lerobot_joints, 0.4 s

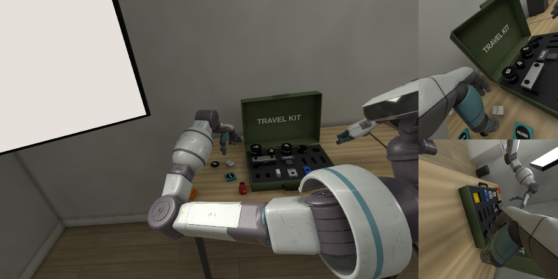R joints 85 74 -52 122 99 -47 -74, 667 -252 924, 61 10 -79, -16 99 0, 23, tips 22 28 153, 23 88 155, 9 54 92. L joints 87 58 -39 102 79 -73 -6, 772 318 952, 3 -2 -100, -78 63 -3, 73, tips 22 -11 153, 34 -104 155, 9 -104 155. Torso joints 348. Base. Camera -223 477 1601, 86 -6 -51, -14 -98 -14
{"right_j1.pos": 84.9, "right_j2.pos": 74.1, "right_j3.pos": -52.0, "right_j4.pos": 121.7, "right_j5.pos": 99.2, "right_j6.pos": -47.4, "right_j7.pos": -74.4, "right_grip.pos": 19, "right_thumb_x.pos": 21.5, "right_thumb_y.pos": 27.9, "right_thumb_z.pos": 153.0, "right_index_x.pos": 22.8, "right_index_y.pos": 88.0, "right_index_z.pos": 154.8, "right_middle_x.pos": 8.7, "right_middle_y.pos": 54.1, "right_middle_z.pos": 92.4, "left_j1.pos": 87.3, "left_j2.pos": 58.3, "left_j3.pos": -39.4, "left_j4.pos": 102.1, "left_j5.pos": 79.2, "left_j6.pos": -73.1, "left_j7.pos": -5.9, "left_grip.pos": 61, "left_thumb_x.pos": 21.6, "left_thumb_y.pos": -10.9, "left_thumb_z.pos": 152.8, "left_index_x.pos": 33.6, "left_index_y.pos": -104.2, "left_index_z.pos": 154.6, "left_middle_x.pos": 8.7, "left_middle_y.pos": -104.2, "left_middle_z.pos": 154.9, "t1.pos": 347.6, "forward.pos": 0.0, "left.pos": 0.0, "turn_left.pos": 0.0}

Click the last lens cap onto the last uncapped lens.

{"right_j1.pos": 85.0, "right_j2.pos": 74.1, "right_j3.pos": -51.9, "right_j4.pos": 121.7, "right_j5.pos": 99.2, "right_j6.pos": -47.5, "right_j7.pos": -74.3, "right_grip.pos": 19, "right_thumb_x.pos": 21.4, "right_thumb_y.pos": 27.6, "right_thumb_z.pos": 153.0, "right_index_x.pos": 22.8, "right_index_y.pos": 88.2, "right_index_z.pos": 154.0, "right_middle_x.pos": 8.7, "right_middle_y.pos": 54.2, "right_middle_z.pos": 92.6, "left_j1.pos": 88.1, "left_j2.pos": 54.8, "left_j3.pos": -39.6, "left_j4.pos": 84.4, "left_j5.pos": 86.5, "left_j6.pos": -73.1, "left_j7.pos": -28.3, "left_grip.pos": 61, "left_thumb_x.pos": 21.6, "left_thumb_y.pos": -10.6, "left_thumb_z.pos": 152.9, "left_index_x.pos": 33.6, "left_index_y.pos": -104.1, "left_index_z.pos": 154.7, "left_middle_x.pos": 8.7, "left_middle_y.pos": -104.0, "left_middle_z.pos": 154.8, "t1.pos": 347.0, "forward.pos": 0.1, "left.pos": 0.2, "turn_left.pos": 0.0}
